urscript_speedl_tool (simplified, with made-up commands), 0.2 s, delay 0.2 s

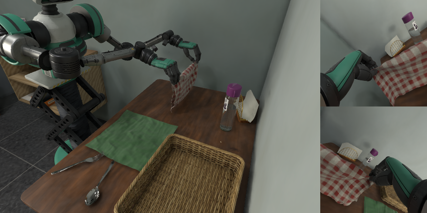R 67 395 812, 42 88 -21, 79 -47 -40, 0, tips 14 41 125, 21 50 126, 5 50 125, -12 47 122, -27 49 109. L 197 396 1062, 41 89 -21, -79 46 40, 0, tips 15 -43 123, 22 -57 126, 4 -52 126, -13 -47 121, -28 -49 109. Base. Camera 589, -1 55 83, 100 2 0

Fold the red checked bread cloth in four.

right: speedl(in_tool([-0.004, 0.003, 0.009, 0.00, 0.00, 0.00]), a=5)
right: rq_move(255)
right: set_thumb([0.000, 0.000, 0.000])
right: set_index([0.000, 0.000, 0.000])
right: set_middle([0.000, 0.000, 0.000])
right: set_ring([0.000, 0.000, 0.000])
right: set_little([0.000, 0.000, 0.000])
left: speedl(in_tool([0.000, 0.000, 0.000, 0.00, 0.00, 0.00]), a=5)
left: rq_move(255)
left: set_thumb([0.000, 0.000, 0.000])
left: set_index([0.000, 0.000, 0.000])
left: set_middle([0.000, 0.000, 0.000])
left: set_ring([0.000, 0.000, 0.000])
left: set_little([0.000, 0.000, 0.000])
set_base([0.000, 0.000, 0.00])
